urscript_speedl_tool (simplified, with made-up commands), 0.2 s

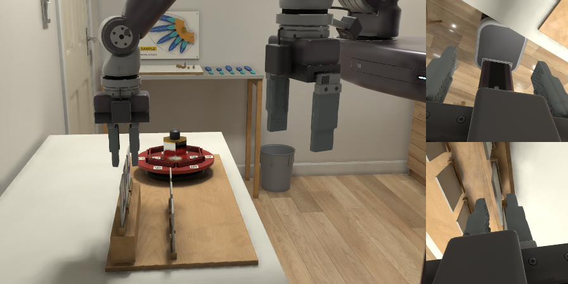R -160 289 871, 1 100 -1, -99 1 -11, 24. L 114 170 634, 0 100 0, -41 0 91, 94. Base. Camera 444, 0 28 96, 100 -1 0

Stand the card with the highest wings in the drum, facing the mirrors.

right: speedl(in_tool([-0.006, 0.006, 0.172, 0.00, 0.00, 0.00]), a=5)
right: rq_move(190)
left: speedl(in_tool([0.000, 0.000, 0.000, 0.00, 0.00, 0.00]), a=5)
left: rq_move(0)
set_base([0.000, 0.000, 0.00])
